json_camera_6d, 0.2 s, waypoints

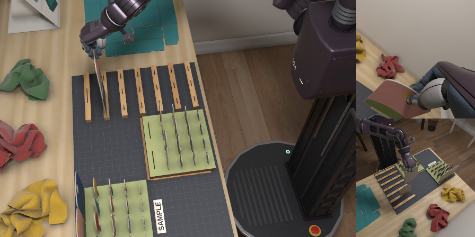R -221 -168 1184, -8 56 83, -99 3 -11, 0, tips 13 34 105, 14 45 106, 5 37 57, -8 34 51, -18 33 47. Base. Camera 1206, 0 -56 -83
{"arm": {"position": [-0.221, -0.168, 1.184], "rotation": [0.086, 0.831, -0.550, -0.993, 0.028, -0.113], "gripper": 0.000, "thumb": [0.013, 0.034, 0.105], "index": [0.014, 0.045, 0.106], "middle": [0.005, 0.037, 0.057], "ring": [-0.008, 0.034, 0.051], "little": [-0.018, 0.033, 0.047]}, "base": [0.000, 0.000, 0.000]}

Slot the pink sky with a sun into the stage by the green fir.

{"arm": {"position": [-0.182, -0.123, 1.173], "rotation": [0.079, 0.830, -0.553, -0.994, 0.024, -0.106], "gripper": 0.000, "thumb": [0.013, 0.040, 0.103], "index": [0.015, 0.039, 0.104], "middle": [0.005, 0.037, 0.057], "ring": [-0.008, 0.034, 0.051], "little": [-0.018, 0.033, 0.047]}, "base": [0.000, 0.000, 0.000]}
